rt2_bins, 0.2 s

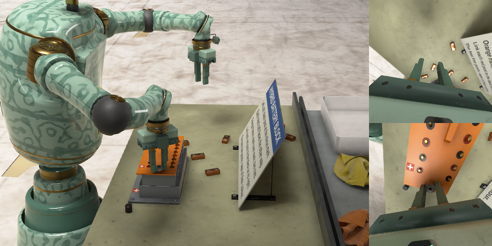R 372 -182 109, -1 0 -100, 86 51 -1, 24. L 463 331 213, 0 0 -100, 66 -75 0, 35. Base. Camera 616 -1701 875, -10 92 -38, 99 10 -2

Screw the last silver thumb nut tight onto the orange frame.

0 128 128 128 128 128 138 177 128 128 128 128 128 128 175 128 128 128
